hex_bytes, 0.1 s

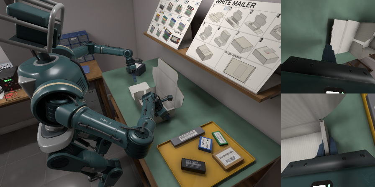R 107 675 647, 48 85 22, 40 1 -92, 12. L -91 645 1011, 17 90 -39, 26 -42 -87, 0. Base. Camera 703, -5 61 79, 100 8 0

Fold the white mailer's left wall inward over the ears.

800800800800800800E498167D58B07BA8067B1FFF800800800
